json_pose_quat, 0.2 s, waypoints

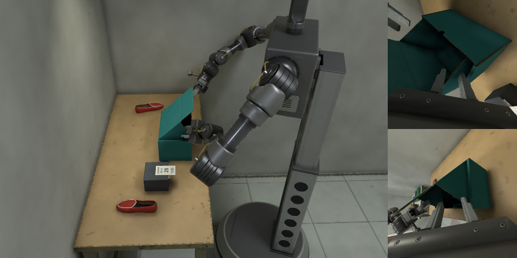R 509 -153 202, 31 79 -52, 38 -61 -69, 42. L 463 80 169, 75 -43 -49, -6 70 -71, 31. Base. Camera 58 1287 1158, 23 -76 -61, -96 -29 1
{"right": {"position": [0.509, -0.153, 0.202], "rotation": [0.429, -0.867, -0.106, -0.232], "gripper": 0.042}, "left": {"position": [0.463, 0.080, 0.169], "rotation": [0.372, -0.184, 0.844, -0.338], "gripper": 0.031}, "base": [0.000, 0.000, 0.000]}

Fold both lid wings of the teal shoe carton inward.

{"right": {"position": [0.475, -0.151, 0.243], "rotation": [0.354, -0.909, -0.129, -0.177], "gripper": 0.002}, "left": {"position": [0.463, 0.080, 0.168], "rotation": [0.372, -0.185, 0.844, -0.340], "gripper": 0.030}}
